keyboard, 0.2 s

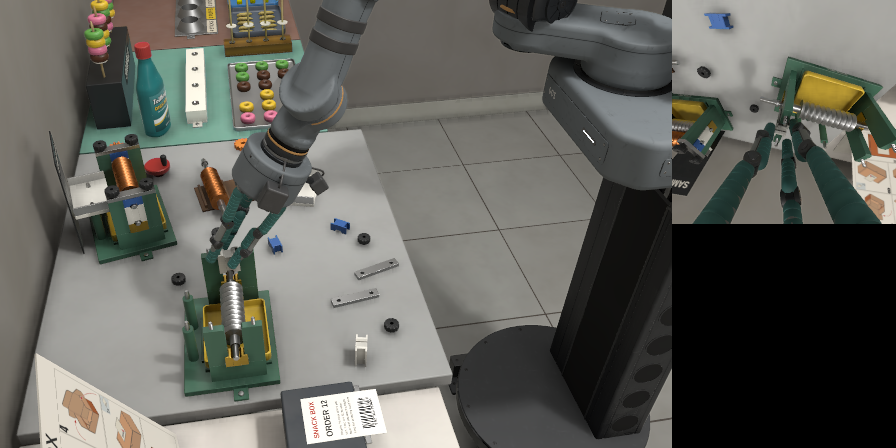R -173 698 773, -48 87 -9, 82 41 -40, 27. Base. Camera 821, 0 64 77, 100 0 0

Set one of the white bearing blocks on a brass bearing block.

> a1 f6 s1 x4
